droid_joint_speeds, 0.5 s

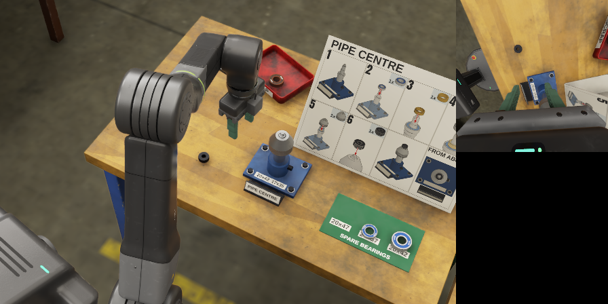R joints -11 29 82 0 68 -67, 548 31 162, 0 -1 -100, 98 -19 0, 52. Torso joints 425. Base. Camera -270 -323 1266, 54 25 -81, 44 -90 1

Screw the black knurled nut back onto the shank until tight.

[-0.33, 0.18, 0.23, 0.00, -0.42, -0.36, 0.52, 0.000, 0.000, 0.000, 0.000]
